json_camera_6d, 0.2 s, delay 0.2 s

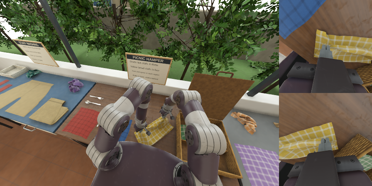R 224 217 864, -1 67 74, 88 -35 32, 3. L 8 313 780, 0 67 74, 88 -35 32, 2. Base. Head 15 48. Camera 883, 0 -67 -74
{"right": {"position": [0.224, 0.217, 0.864], "rotation": [-0.473, -0.657, 0.587, 0.881, -0.348, 0.320], "gripper": 0.003}, "left": {"position": [0.008, 0.313, 0.780], "rotation": [-0.475, -0.654, 0.589, 0.880, -0.354, 0.317], "gripper": 0.002}, "base": [0.000, 0.000, 0.000], "head": [0.262, 0.839]}

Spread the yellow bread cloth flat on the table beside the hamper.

{"right": {"position": [0.205, 0.226, 0.908], "rotation": [-0.492, -0.653, 0.576, 0.871, -0.366, 0.329], "gripper": 0.006}, "left": {"position": [-0.006, 0.326, 0.821], "rotation": [-0.495, -0.650, 0.577, 0.869, -0.371, 0.327], "gripper": 0.000}, "base": [0.000, 0.000, 0.000], "head": [0.261, 0.839]}
